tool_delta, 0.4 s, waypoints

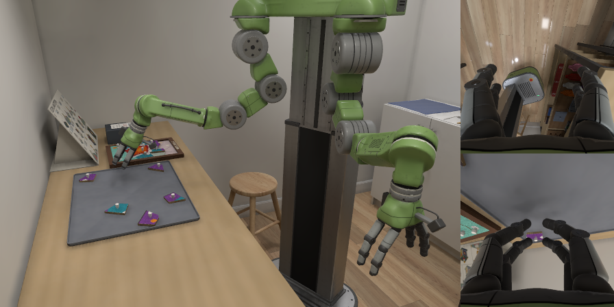R -422 522 1251, -50 87 2, -1 1 -100, 17, tips 18 -17 146, 18 16 146, -18 16 146, -18 -17 147. L 355 504 654, 0 100 0, -91 0 -41, 126, tips 18 74 147, 18 -74 147, -18 -74 147, -18 74 147. Base. Camera 601, 0 37 93, 100 1 0

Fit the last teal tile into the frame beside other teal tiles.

R508619494469500449500t500500500i500500499m500500500r500500500 L500500500 B500500500
